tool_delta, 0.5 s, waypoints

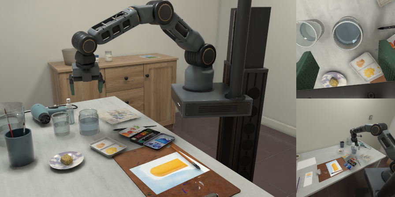R -242 277 985, -8 97 22, 95 1 32, 94. Camera 469, 0 31 95, 100 0 0

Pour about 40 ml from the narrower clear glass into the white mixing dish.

R508462523511505460500
